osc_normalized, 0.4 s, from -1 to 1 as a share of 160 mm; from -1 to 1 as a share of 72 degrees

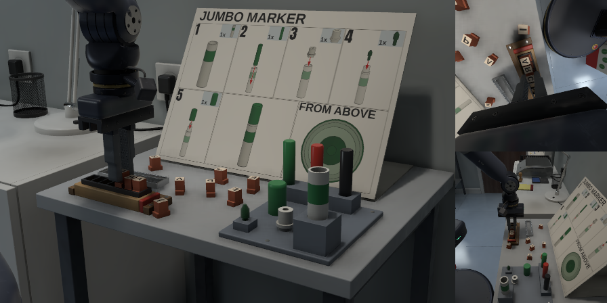R 393 217 51, -1 0 -100, -92 -40 1, 15. Base. Camera 58 -608 345, 51 81 -29, 84 -54 -2

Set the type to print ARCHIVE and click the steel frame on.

[-0.001, 0.000, -0.048, 0.000, 0.000, 0.000, 0.86, 0.000, 0.000, 0.000]
